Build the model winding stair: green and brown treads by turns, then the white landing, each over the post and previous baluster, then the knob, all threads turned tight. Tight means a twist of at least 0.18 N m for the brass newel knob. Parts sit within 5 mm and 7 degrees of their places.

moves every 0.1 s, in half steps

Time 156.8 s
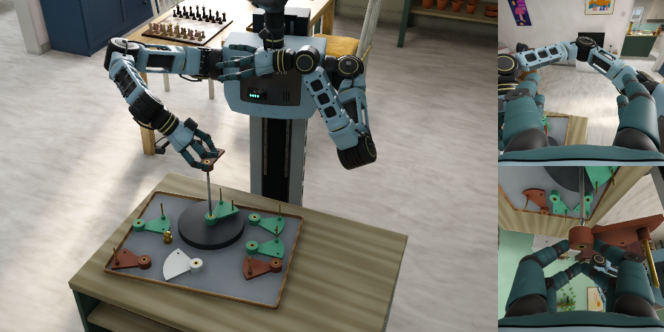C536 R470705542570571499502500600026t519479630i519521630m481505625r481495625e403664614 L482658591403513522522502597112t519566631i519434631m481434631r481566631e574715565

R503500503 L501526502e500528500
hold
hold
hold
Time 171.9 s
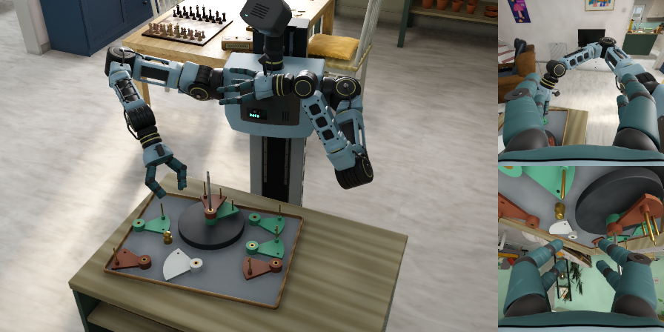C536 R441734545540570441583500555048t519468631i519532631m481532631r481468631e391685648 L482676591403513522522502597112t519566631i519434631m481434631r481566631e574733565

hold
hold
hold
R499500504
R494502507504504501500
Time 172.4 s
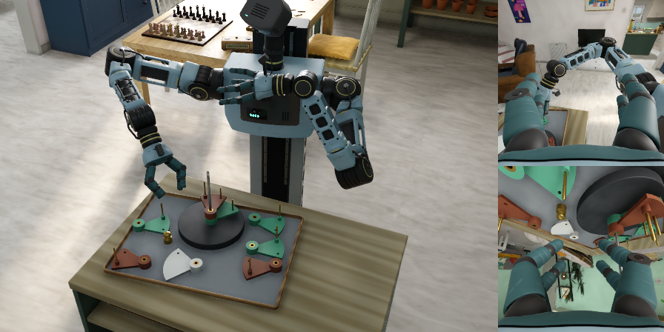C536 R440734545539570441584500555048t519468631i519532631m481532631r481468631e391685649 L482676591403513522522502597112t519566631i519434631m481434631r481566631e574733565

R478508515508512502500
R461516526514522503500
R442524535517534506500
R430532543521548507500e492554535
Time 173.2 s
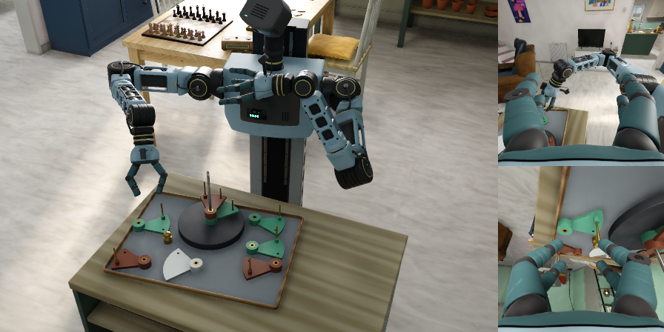C536 R421742554505582443600499507048t519468631i519532631m481532631r481468631e389701656 L482676591403513522522502597112t519566631i519434631m481434631r481566631e574733565

R472490495491576510500e500586457
R487474485481570510500e503576445
R498460481476562506500e507564438
R505458481474550506500e508544442
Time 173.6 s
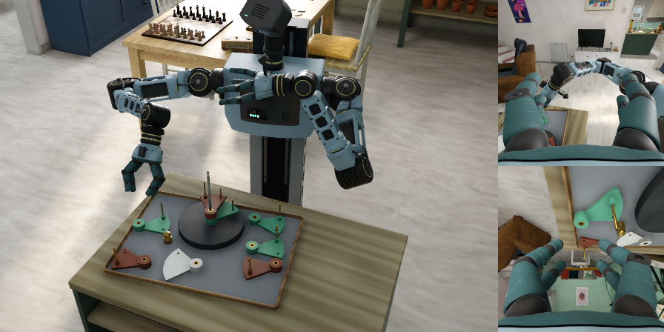C536 R417739552481577439596502472048t519468631i519532631m481532631r481468631e389713649 L482676591403513522522502598112t519566631i519434631m481434631r481566631e574733565

R507464487478534505500e506526458
R506476493487520503500
hold
hold
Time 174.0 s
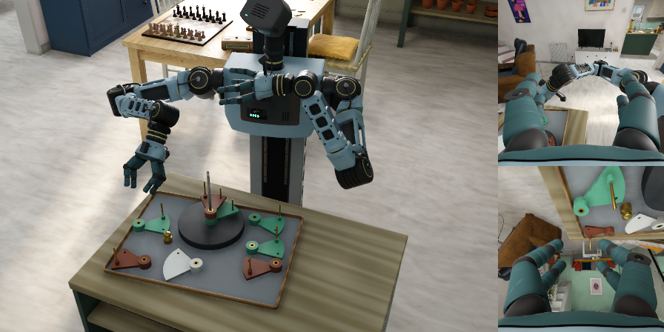C536 R418735550470571436591500457048t519468631i519532631m481532631r481468631e390716643 L482676591403513522522502598112t519566631i519434631m481434631r481566631e574733565

hold
R502500500
R498504491
R493512480
R485526461
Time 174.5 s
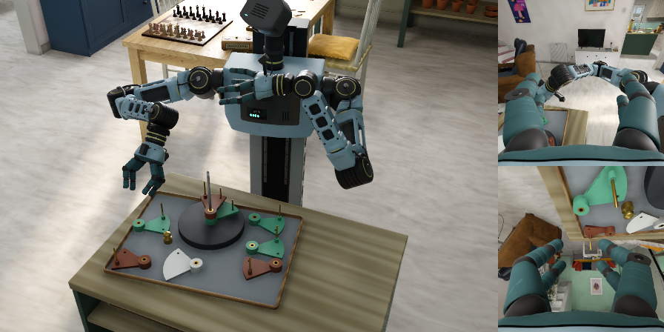C536 R417736548470571436590500457048t519468631i519532631m481532631r481468631e390717642 L482676591403513522522502598112t519566631i519434631m481434631r481566631e574733565

R479542450
R479556452
R484568463
R493574480
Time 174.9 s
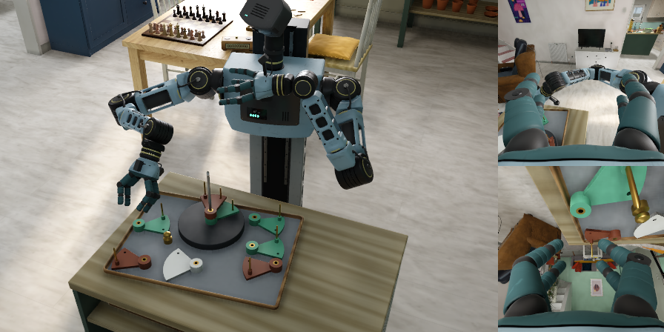C536 R414745540470571437590500457048t519468631i519532631m481532631r481468631e392722639 L482676591403513522522502598112t519566631i519434631m481434631r481566631e574733565

R498574491
R500570500
R501562502t500506500i500494500m500494500r500506500
R501546502t500512500i500488500m500488500r500512500
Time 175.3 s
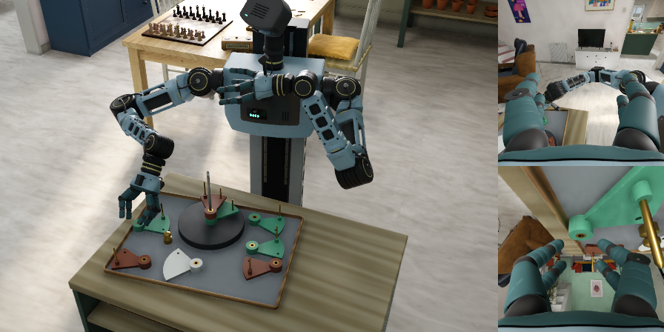C536 R413757539470571436590500457043t519471631i519530631m481530631r481470631e392725640 L482676591403513522522502598112t519566631i519434631m481434631r481566631e574733565

R503530503t500512500i500488500m500488500r500512500
R501516502t500504499i500493499m500494499r500507499
Rt500514495i500478492m500479492r500522492
R502504500t500525488i500462479m500465480r500536480
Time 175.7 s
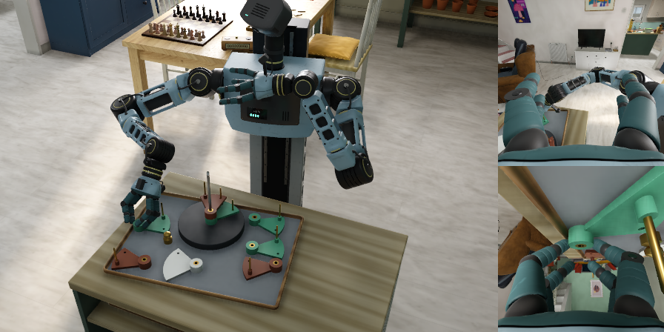C536 R413760539470571436590500457028t519478631i519522631m481513628r481488628e393726641 L482676591403513522522502597112t519566631i519434631m481434631r481566631e574733565

Rt500531484i500455471m500460474r500539473
R502500500t500531484i500455470m500473480r500527480
Rt500533483i500453468m500472480r500527480
hold
Rr500527479
Rr500528479
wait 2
R500496500 L501496502
R500484500e500486500 L501484502e500486500
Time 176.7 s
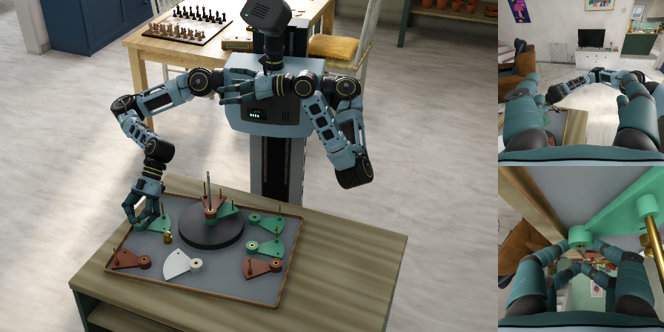C536 R413760539470571436590500457026t519480630i519521631m481505625r481495625e393726641 L482676591403513522522502597112t519566631i519434631m481434631r481566631e574733565

R500468500e500468500 L501468502e500470500
R501448502e500452500 L503450503e498452500
R503432503e499444498 L503436503e497440497
R503432503e500444498 L503436503e497440497
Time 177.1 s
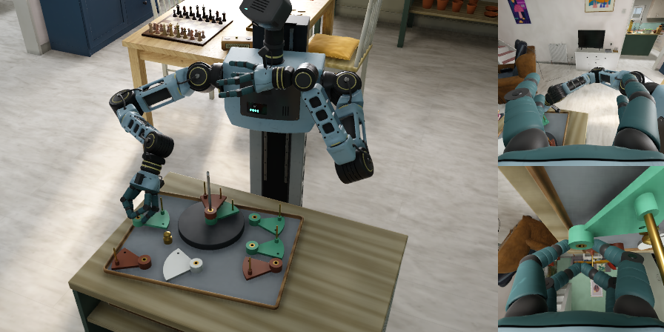C536 R413754539470571436590500457026t519480630i519521631m481505625r481495625e392720641 L482670591403513522522502597112t519566631i519434631m481434631r481566631e573726565

R502436500e500444498 L504438501e499440498
R502442500e500446498 L504442501e500444500
R501444502e500446500 L503444503e500446500
R503446503e500448500 L503446503e500448500
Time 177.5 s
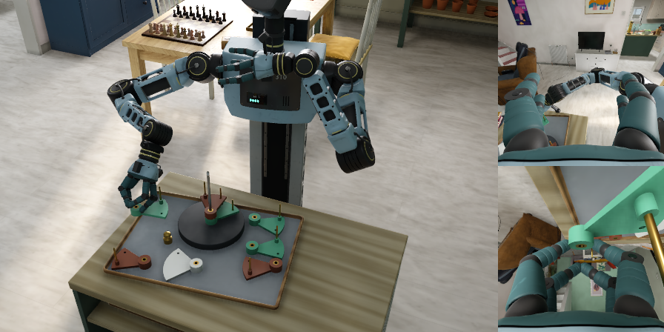C536 R413743539470571436590500457026t519480630i519521631m481505625r481495625e392710641 L482659591403513522522502598112t519566631i519434631m481434631r481566631e573716564

R503448503e500450500 L503448503e500450500
R502452500e502452500 L501454502e501454502
R502462500e502458500 L502466500e507466506
hold
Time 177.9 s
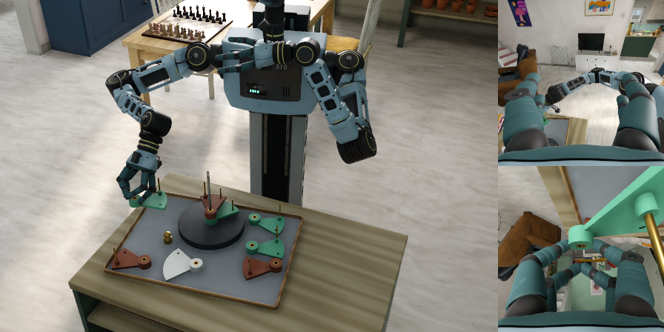C536 R413735539470571436590500457026t519480630i519521631m481505625r481495625e392702641 L482651591403513522522502597112t519566631i519434631m481434631r481566631e573708565

L503492503
hold
hold
hold
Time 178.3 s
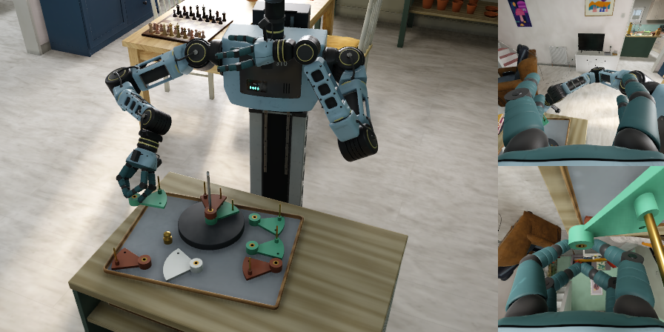C536 R413734539470571436590500457026t519480630i519521631m481505625r481495625e393701641 L482651591403513522522502598112t519566631i519434631m481434631r481566631e574707565

hold
R501486502
R501474502
R501448502500496500500
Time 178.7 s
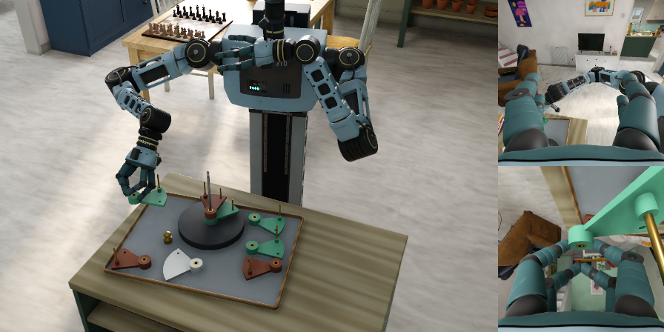C536 R413732539470571436591500457026t519480630i519521631m481505625r481495625e392700641 L482650591403513522522502597112t519566631i519434631m481434631r481566631e574707565

R503422503500492500500i500453467
R508396502500484500500
R512380503500474500500
R518378502500464502500
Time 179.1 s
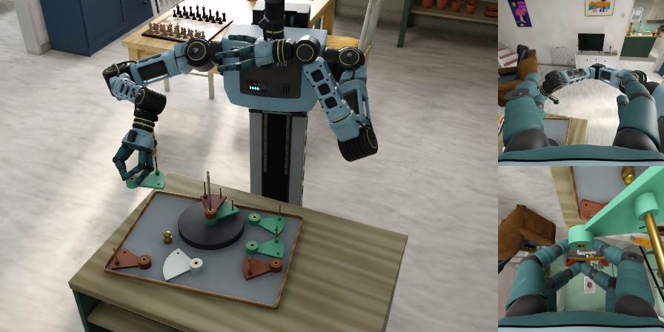C536 R414716539477571434594500467026t519480630i519521631m481505625r481495625e391696640 L482650591403513522522502597112t519566631i519434631m481434631r481566631e574707565

R528386503498458500500
R538410503498454500500
R547436503498452500500
R549462502500450500500
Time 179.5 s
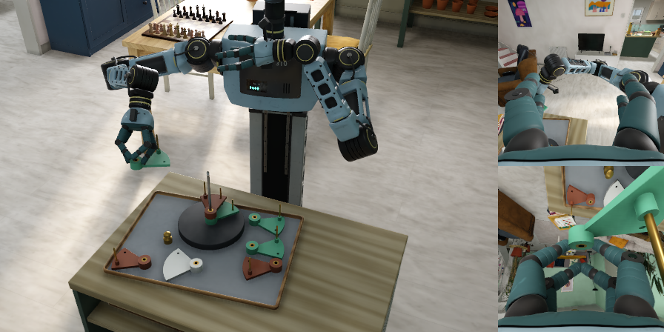C536 R421702539494571430600500492026t519480630i519521631m481505625r481495625e390691641 L482650591403513522522502597112t519566631i519434631m481434631r481566631e574707565

R551480500500450500500
R551492502500450500500
R553498503500450500500
R553498503498450500500
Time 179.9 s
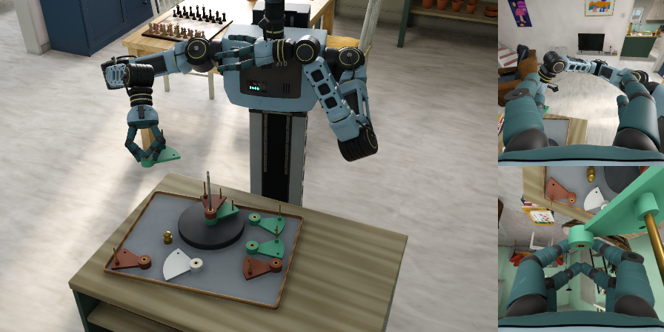C536 R429701539514571431598500520026t519480630i519521631m481505625r481495625e390690641 L482650591403513522522502597112t519566631i519434631m481434631r481566631e574707565

R553498503500452500500
R553498503500452500500
R555498503500450500500
R553498503500450500500
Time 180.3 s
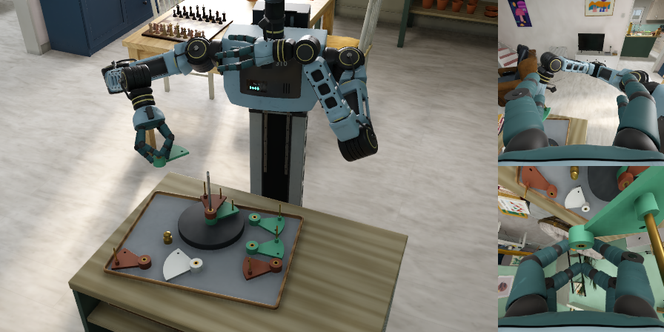C536 R438701540533571438589500547026t519480630i519521631m481505625r481495625e391693638 L482650591403513522522502598112t519566631i519434631m481434631r481566631e574707565

R553498503500450500500
R553498503500452500500
R553498503500452500500
R554498505500452500500
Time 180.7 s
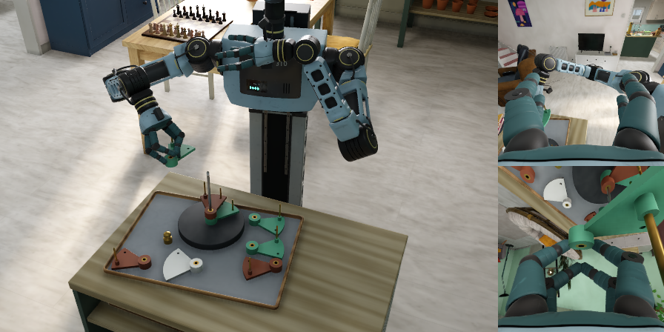C536 R447701540548571449572500569026t519480630i519521631m481505625r481495625e393696632 L482650591403513522522502598112t519566631i519434631m481434631r481566631e574707565

R552498504500450500500
R552498504500450500500
R553498503500450500500
R553498503500452500500t500532484i500453466
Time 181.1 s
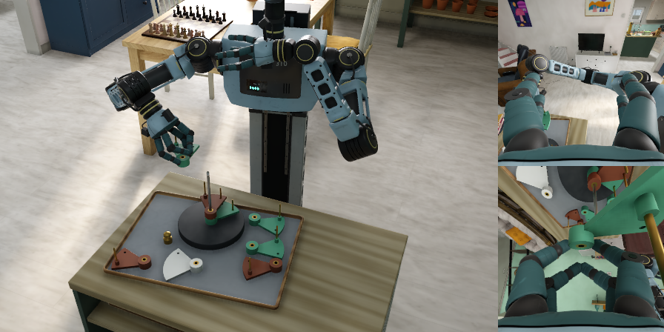C536 R455701541561571465550500587026t519480630i519521631m481505625r481495625e397699623 L482650591403513522522502598112t519566631i519434631m481434631r481566631e574707565

R553498503500452500500
R552498504500452500500
R552498504500452500500
R550500504500454500500
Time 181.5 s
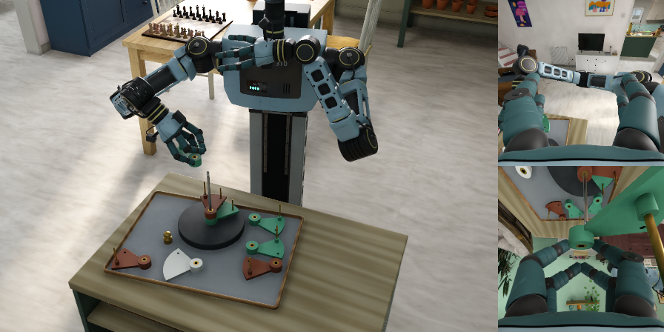C536 R464701542568571483524500597026t519479630i519521631m481505625r481495625e402701614 L482650591403513522522502598112t519566631i519434631m481434631r481566631e574707565

R549504504500456500500
R540510504500462500500
R532516504500470500500
R522518503500482500500
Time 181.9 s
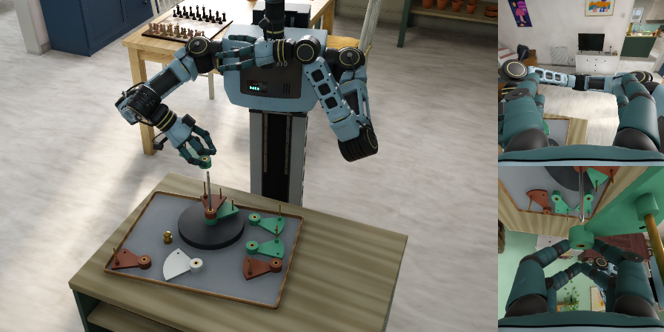C536 R470703542571571498504500600026t519479630i519521631m481505625r481495625e408701607 L482650591403513522522502598112t519566631i519434631m481434631r481566631e574707565

R512516503500490500500
hold
hold
hold
hold
